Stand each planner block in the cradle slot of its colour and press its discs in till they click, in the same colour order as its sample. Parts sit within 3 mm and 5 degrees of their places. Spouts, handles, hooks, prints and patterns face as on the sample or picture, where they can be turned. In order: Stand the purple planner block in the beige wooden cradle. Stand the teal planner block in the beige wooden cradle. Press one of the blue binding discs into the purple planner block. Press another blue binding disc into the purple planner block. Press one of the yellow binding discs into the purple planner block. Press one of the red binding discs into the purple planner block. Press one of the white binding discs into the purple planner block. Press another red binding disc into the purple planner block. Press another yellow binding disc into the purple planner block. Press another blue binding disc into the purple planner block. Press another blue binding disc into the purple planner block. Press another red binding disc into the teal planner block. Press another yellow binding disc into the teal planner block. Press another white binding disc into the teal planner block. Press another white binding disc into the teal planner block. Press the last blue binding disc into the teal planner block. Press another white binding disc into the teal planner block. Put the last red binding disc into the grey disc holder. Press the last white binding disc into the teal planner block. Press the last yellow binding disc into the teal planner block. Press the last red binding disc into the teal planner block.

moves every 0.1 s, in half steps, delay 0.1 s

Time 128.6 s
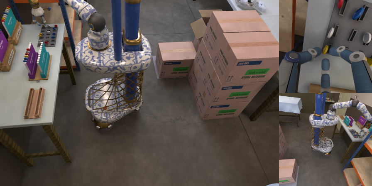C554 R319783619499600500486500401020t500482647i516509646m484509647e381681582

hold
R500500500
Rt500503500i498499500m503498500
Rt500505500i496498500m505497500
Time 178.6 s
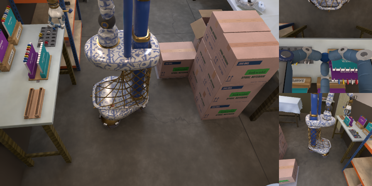C554 R381733546500600500462500408017t500483632i514507632m485507633e453631546

B528510501
Rt500502499i498500499m504498497 B521508500
B513505500
hold
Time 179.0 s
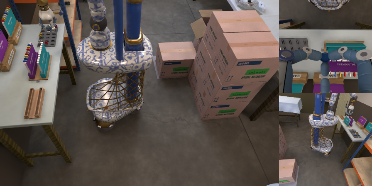C554 R369733540500600500462500408017t500483632i514507632m485508633e441631540

hold
R502496501 B500500500
R500482500
R496466500498500499500
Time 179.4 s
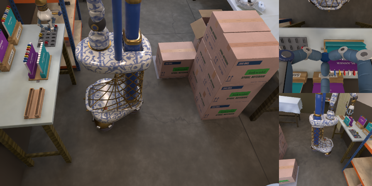C554 R369733540500600500462500408017t500483632i515507632m485508632e440631539

R486464504492502498500
R475472507485504494500
R473488507476506489500
R475500507469510487500
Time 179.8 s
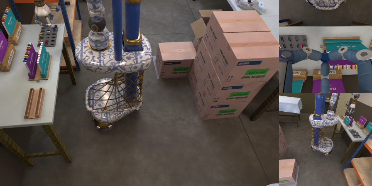C554 R366726540502600494461495408017t500483632i515507632m485508632e439631540

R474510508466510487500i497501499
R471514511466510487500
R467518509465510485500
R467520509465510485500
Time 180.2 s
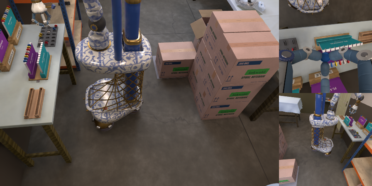C554 R360727541510595471453479414017t500483632i514508632m485508632e427633544

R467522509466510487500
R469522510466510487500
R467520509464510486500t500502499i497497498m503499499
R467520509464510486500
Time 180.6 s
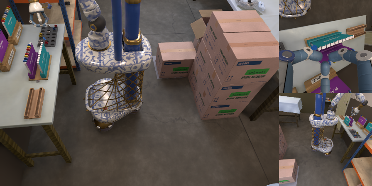C554 R354732542517584448445464425013t500485631i512508631m488506630e411640552

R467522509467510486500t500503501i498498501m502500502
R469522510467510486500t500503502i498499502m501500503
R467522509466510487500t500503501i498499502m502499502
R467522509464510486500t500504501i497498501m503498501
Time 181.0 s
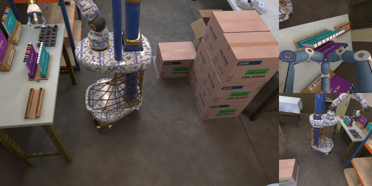C554 R347735544521566428436454439008t500488632i510506632m490506632e398650562

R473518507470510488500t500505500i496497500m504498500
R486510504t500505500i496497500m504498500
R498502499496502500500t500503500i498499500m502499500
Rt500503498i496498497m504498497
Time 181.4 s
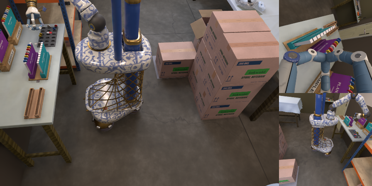C554 R342739545521549416429449452000t500492633i507504633m493504633e390661570

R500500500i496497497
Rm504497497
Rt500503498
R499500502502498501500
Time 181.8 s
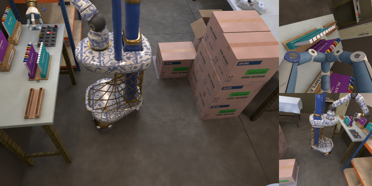C554 R342739545520549415429448453000t500492633i506504633m493504633e390661570

R500504507505496503500m504498498
R500510516511490509500
R499514525517486514500
R498518531521482516500
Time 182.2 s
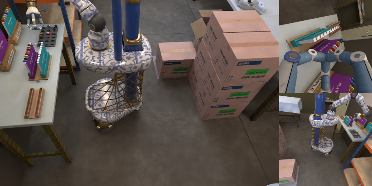C554 R342740547522555419434448446000t500492633i507504633m494504633e390660570

R499520534524480518500
R498520536526478519500
R499520534526478519500
R501522535527478518500
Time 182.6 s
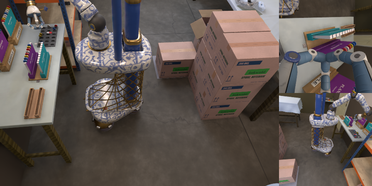C554 R342745555525570433449451429000t500492633i507504633m494504633e390659568

R501522535527478518500
R500520537526478519500
R498520536524478518500
R499522534524480518500
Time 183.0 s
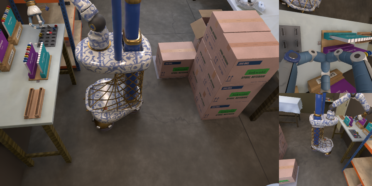C554 R342750563523584451468459414000t500492633i507504633m494504633e391657565

R501522535526480519500
R501522535526478519500
R501520535526478519500
R502522533526478519500
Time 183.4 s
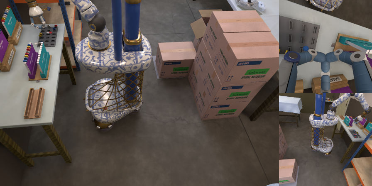C554 R341755570517594470487472405000t500492633i507504633m494504633e394653563

R502522533526480519500
R501522535526480519500
R501522535524480518500
R502518529522482515500
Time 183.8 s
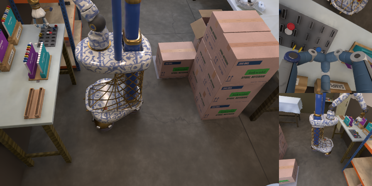C554 R341760578507599489504489401000t500492633i507504633m494504633e397650560

R501512519516488512500
R498508511509492508500
R500504504505496503500
R501500503
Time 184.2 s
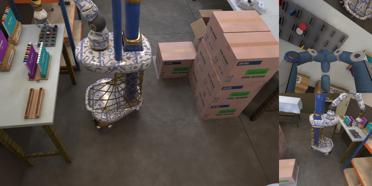C554 R341762582500600499513499401000t500492633i507504633m494504633e399648558

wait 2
R500500500
hold
Rt500496504i503501503m497502504
Rt500479513i522513515m477513515
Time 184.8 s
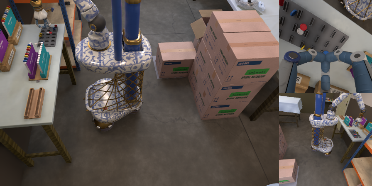C554 R341762582500600500513500401000t500492633i507504634m494504633e399648558

Rt500453517i547527517m459524518
Rt500441511i551529511m446531510
Rt500450501i542524500
Rt500470496i526515495m475515496
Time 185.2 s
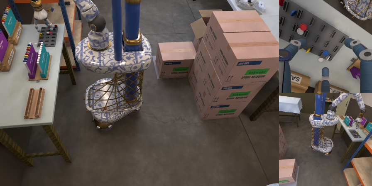C554 R341762582500600500513500401104t500440651i552530652m448530652e399648558

Rt500486496i513508496m487508496
hold
R501500503t500502499i500500499m498501498
R501502514t500512500i494497499m505497499
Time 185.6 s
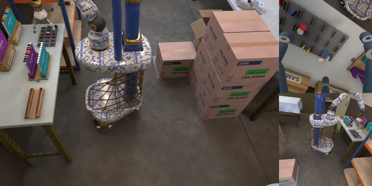C554 R341762582500600500513500401142t500419647i570541647m430541647e399648558

R502506529500498500500t500515500i490494500m509494500
R504508541500496500500i491495500m509494500
R503508548500494500500t500506500i491495500m509494500
R503508550499494502500t500503500i491495500m509495500
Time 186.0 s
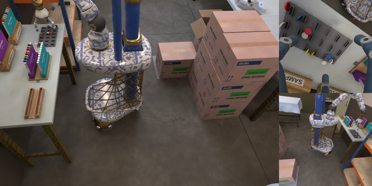C554 R342764589501600500515500401120t500434647i560535647m440534647e398649561

R505510551499494502500t500503500i491495500m509495500
R504510553502494501500t500505500i491495500m509495500
R502508552502494501500t500507500i491495500m509495500
R503508550500494500500t500508500i491494500m509495500
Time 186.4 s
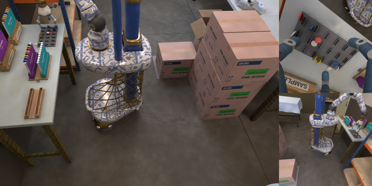C554 R342766600500600500519500402101t500439647i549529647m451528647e398652567

R503508550500494500500t500508500i491494500m510495500
R503510550500494500500t500507500i490494500m510494500
R502508552502494501500t500507500i490494500m510494500e493518521
R504510553502494501500t500507500i489494500m511494500
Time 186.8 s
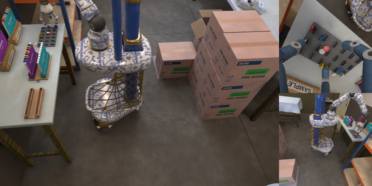C554 R343768610500600499523499403077t500449647i538522647m462522647e397655573

R503512548500492500500t500510500i489494500m511494500
R503518539500494500500t500512499i488494499m511493499
R503522532t500512499i488494499m512493499
R501526522t500513500i489494500m511493500
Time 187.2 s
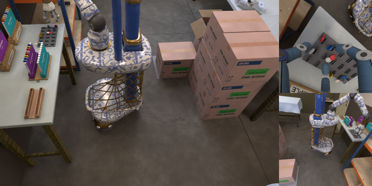C554 R344771620500600500528500404049t500461647i525515647m475515647e396660578

R501530514t500512500i496497500m505498500
R500530507t500511500i496497500m505498500
R501528503t500509500i499499500m501499500
R500518500t500506497i488493495m511493495
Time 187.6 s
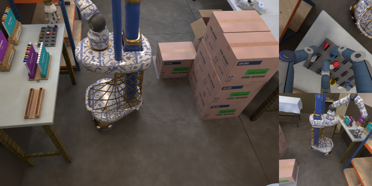C554 R344777623500600500528500404027t500476646i518510647m483510647e394664581

Rt500501500i498499500m501499500
R500500500t500502500i499500500m501500500
Rt500511496i489494493m512494493
Rt500500501i502501501m498501501
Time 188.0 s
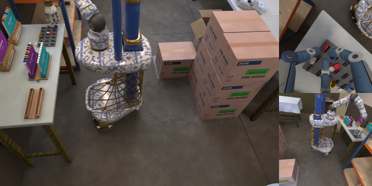C554 R344779623500600500528500404018t500480646i514508646m486508646e393665582

Rt500500501i500500501m500500501
Ri508504504m492504504
Rt500500501
Ri503502501
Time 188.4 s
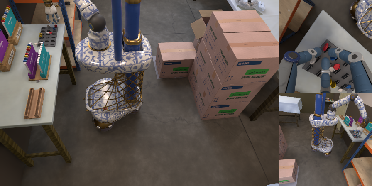C554 R344779623500600500528500404016t500482646i513508646m487508646e393665582

hold
hold
R500512500500502500500
R503526499500506500500
R503534499
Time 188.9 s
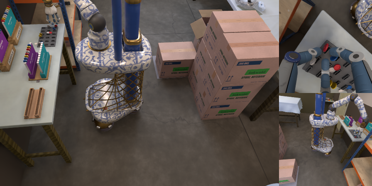C554 R344780623500600500527500404019t500482647i515509646m485509646e393665582

R500530500
R500518500
hold
hold
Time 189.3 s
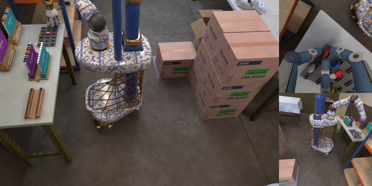C554 R344785623500600500525500403019t500482647i515509646m485509646e391669583

Rt500503500i498499500m502499500
Rt500505500i496498500m504498500
Rt500505500
Rt500505500i496497500m504498500
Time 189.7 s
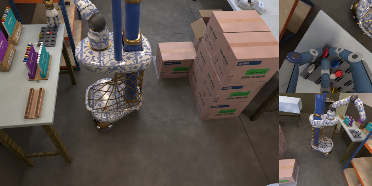C554 R344785623500600500525500403014t500486647i513508647m487507647e392668583

Rt500505500i496497500m504498500
Rt500505500i496497500m504498500
Rt500505497i493496496m507496496
Rt500517489i478487484m521487484
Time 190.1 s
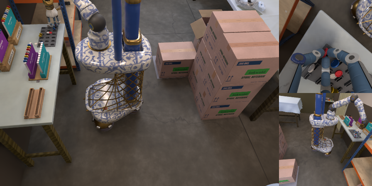C554 R344785623500600500525500403007t500490647i510506647m490507647e392668583

Rt500527479i468481469m532480469
Rt500530477i469480468m533479467
R500496500i471480470
R500480500t500528479i472480471m532478468
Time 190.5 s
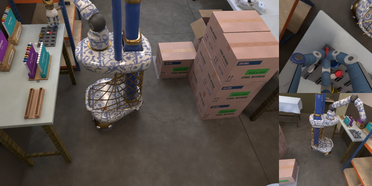C554 R344785623500600500525500403000t500492645i504505644m494506645e392668583

R499460497
R503438479i472479471
R503426455
R507434423500502500500
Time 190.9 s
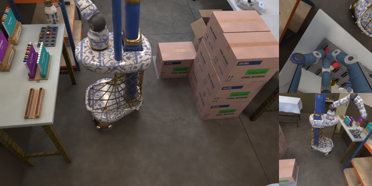C554 R345776620500600500525500403000t500492645i505505644m494506645e394664581

R508454401500504500500
R510464390498504499500i472479472m531477468
R509466388
R509466388498502499500
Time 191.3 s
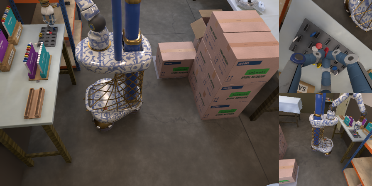C554 R346766599499600500523500403000t500492645i505505644m494506645e399652569

R509466388499504497500e524462433
R509466388499504497500
R509468388498504499500i473478472m531477467
R510468390
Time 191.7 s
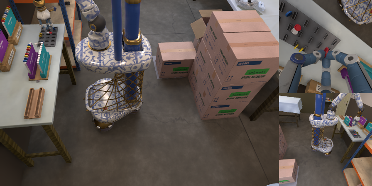C554 R348759576500600500521500402000t500492645i504505644m494505645e405643555

R510466390500502500500
R509466388500504500500
R509468388t499529478i474478472m531481468
R509474388498504499500t500526480i473482471m529487472
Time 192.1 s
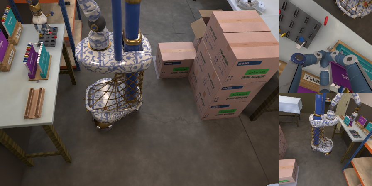C554 R350752553499600501518501402000t500494644i502504642m496499642e413638545

R507480387t500497503i506500504m496506505
R508488385498502499500t500500503i504498504m499504505
R508492385498502499500i503497503
R509494383498504499500t500506499i498497500m503501501
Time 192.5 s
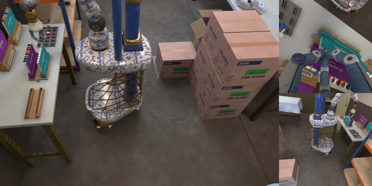C554 R352748529500600500516500401001t500491648i507505647m493502646e417636538

R508494385500504500500t500513493i486492491m513493491
R508496414t500508496i491495495m508496495
R504498461t500505497i495496497m505498497
hold
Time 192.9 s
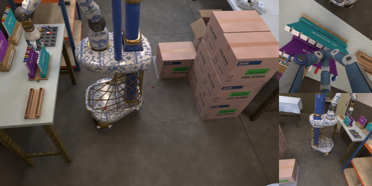C554 R354747508500600501514501401000t500493647i506504647m494503646e416637532

hold
R500500500500500500500m505498498
hold
Rt500505498
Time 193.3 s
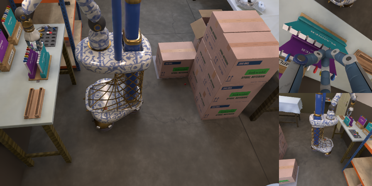C554 R354747508500600501514501401000t500493647i506504647m493503647e416637532

hold
hold
hold
hold
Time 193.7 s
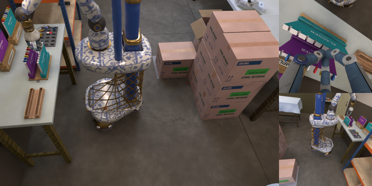C554 R354747508500600501514501401000t500492647i506504647m493503647e416637532

hold
hold
hold
R499498518
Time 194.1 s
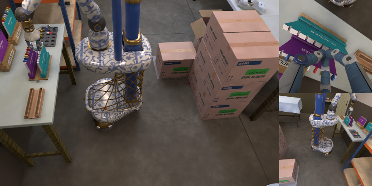C554 R354747508500600501514501401000t500492647i506504647m493503647e416637532

R496498539t500503498i497498498m503499498
R493496565t500497499i502501499m498502499
R491494587t500492499i507503500m494505500
R490494602t500492499i507504500m493505500
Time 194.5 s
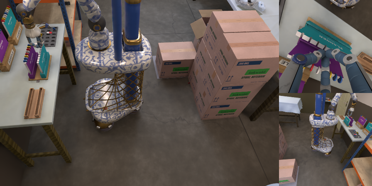C554 R352747518500600500514500401002t500491647i507504647m492504646e417636534

R488496609i506503500
R488500609t500498500
R488504609i501501500m499500500
R487510610
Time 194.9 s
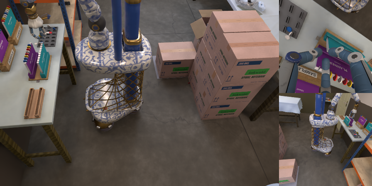C554 R350746540500600500514500401016t500484646i514508646m486509646e417636540

R486516609
R485524607500500500500
R484530604
R482534603
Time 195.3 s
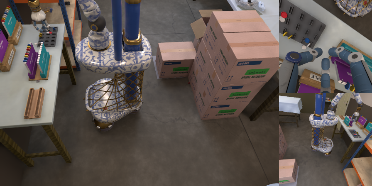C554 R347750563500600500514500401016t500484646i514508646m486508646e412638547

R482536603
R484536597
R486534589
R491528568
